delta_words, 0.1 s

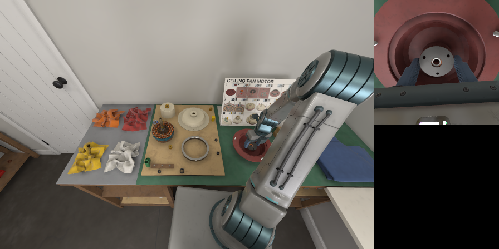R 368 674 414, 0 100 0, 98 0 18, 62. Base. Camera 717, 0 77 64, 100 0 0

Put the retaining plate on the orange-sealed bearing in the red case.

R right 0 tipaway 0 open 14 B500500500
